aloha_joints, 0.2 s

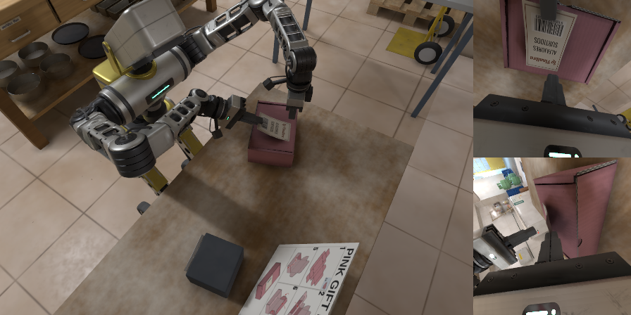R joints 114 10 -102 122 -142 62 13, 403 132 116, 69 56 -46, -41 -22 -88, 0. L joints 132 34 -124 84 -56 87 66, 482 204 134, 0 0 -100, -45 89 0, 0. Torso joints 270. Base. Camera 755 -407 846, -36 43 -82, 79 61 -2
[2.300, 0.588, -2.161, 1.472, -0.974, 1.521, 1.156, 0.00, 1.987, 0.168, -1.785, 2.130, -2.470, 1.087, 0.227, 0.00, 0.270, 0.000, 0.000, 0.000]

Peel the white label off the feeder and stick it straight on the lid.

[2.244, 0.554, -2.175, 1.498, -0.992, 1.435, 1.207, 0.00, 1.954, 0.160, -1.811, 2.122, -2.521, 1.074, 0.236, 0.00, 0.270, 0.000, 0.000, 0.000]
